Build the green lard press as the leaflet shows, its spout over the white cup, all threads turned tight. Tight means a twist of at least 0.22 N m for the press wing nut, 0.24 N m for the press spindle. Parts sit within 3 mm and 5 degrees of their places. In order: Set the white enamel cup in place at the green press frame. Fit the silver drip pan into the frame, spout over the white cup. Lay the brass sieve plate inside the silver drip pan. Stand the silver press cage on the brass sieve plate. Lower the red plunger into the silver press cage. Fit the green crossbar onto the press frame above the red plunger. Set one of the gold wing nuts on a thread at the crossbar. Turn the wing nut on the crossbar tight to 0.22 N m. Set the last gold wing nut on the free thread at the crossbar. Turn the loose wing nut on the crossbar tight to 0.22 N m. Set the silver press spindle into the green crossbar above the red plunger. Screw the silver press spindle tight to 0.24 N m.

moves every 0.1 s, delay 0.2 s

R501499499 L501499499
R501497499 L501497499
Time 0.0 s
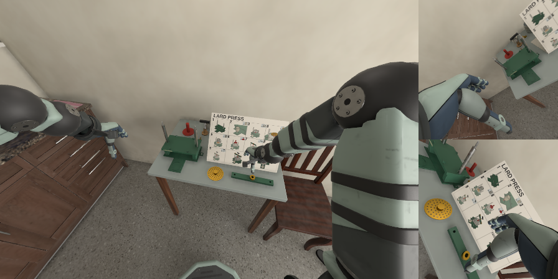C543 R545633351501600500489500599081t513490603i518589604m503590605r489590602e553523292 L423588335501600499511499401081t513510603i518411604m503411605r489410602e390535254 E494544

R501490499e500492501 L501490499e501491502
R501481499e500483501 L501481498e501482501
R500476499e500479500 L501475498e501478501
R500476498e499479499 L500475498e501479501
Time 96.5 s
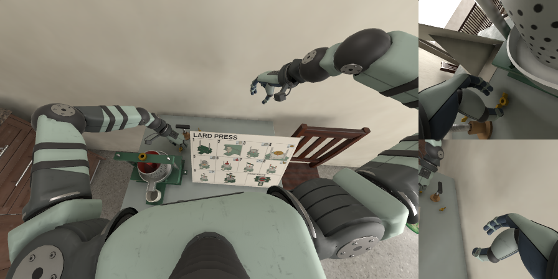C564 R544599342500600500446500584040t513513605i520566606m506565605r492534555e611545281 L459675324500600500405500532039t512486605i520435605m506435605r492466556e409574297 E492564

L499499499
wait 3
L500504497500500499500t501495500i500503500m500504500
L501510496t501493500i500505500m500505500
L500513497m500506500
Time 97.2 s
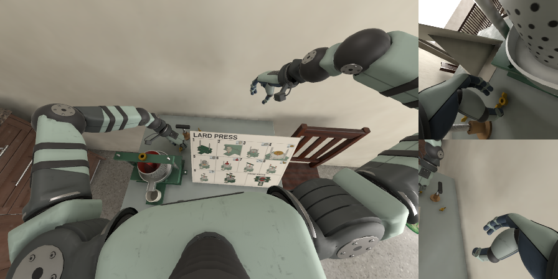C564 R544599342500600499446500584040t513513605i520566606m506565605r492534555e611545281 L459675324499600500405499532039t512486605i520435605m506435605r492466556e408574297 E492564

L500513499t500494500i500505500m500506500
L500513499t500494500i500505500m500506500
L499510499i500505500m500506500
L499506498t500495500i500505500m500506500
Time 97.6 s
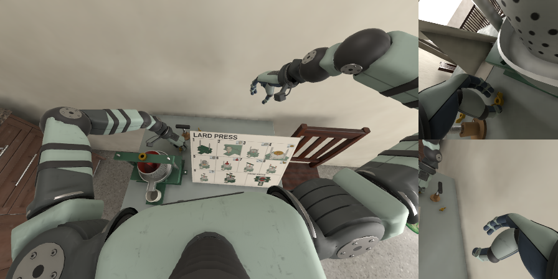C564 R544599342500600500446500584040t513513605i520566606m506565605r492534555e611545281 L460680324500600500405500532026t513480605i520440605m506442606r492466556e410578298 E492564

Lt500494500i500505500m500506500
L500500499t500494500i500505500m500506500
Lt500499499i500505500m500501499
Li500505500
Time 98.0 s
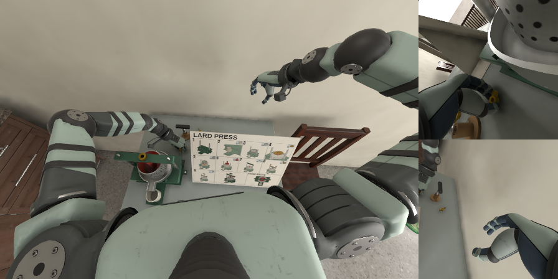C564 R544599342500600499446500584040t513513605i520566606m506565605r492534555e611545281 L460683324500600500405500532015t513474605i520446605m506448606r492466556e411580298 E492564

Lt500492498i500502499m499504498
L499500499t501485496i499503498m499507497r500500498
Lt501482495i499504498m499509497
L499500499t501485495r500500497
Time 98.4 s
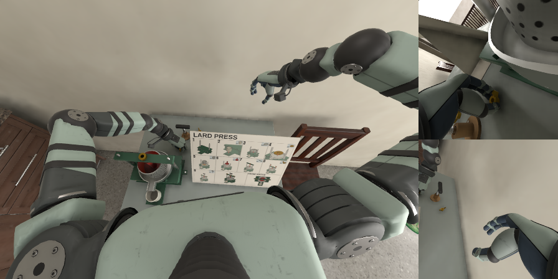C564 R544599342500600500446500584040t513513605i520566606m506565605r492534555e611545281 L460683324500600500405500532012t513474605i520450606m506449605r492466556e411580298 E492564

Li499506498
Lr500500498
Lt500487496r500500498
hold
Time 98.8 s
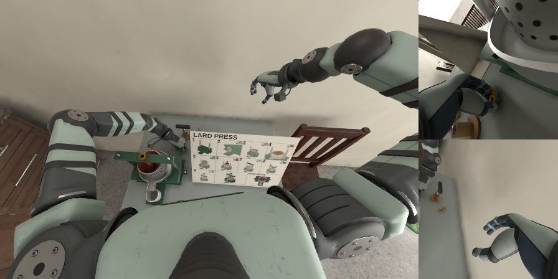C564 R544599342500600500446500584040t513513605i520566606m506565605r492534555e611545281 L459684324500600500405500532010t513471605i520449605m505449606r492466553e411581298 E492564

Lr500500498
L499495498
L499486498r500500498
L499472499
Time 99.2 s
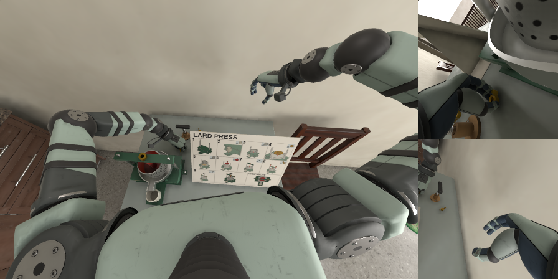C564 R544599342500600500446500584040t513513605i520566606m506565605r492534555e611545281 L459683324500600500405500532010t513472605i520449605m505450606r492466550e411581298 E492564

L500459499e488474495
L499448499r500499498
L498440498499499500500
L494437495499494500500
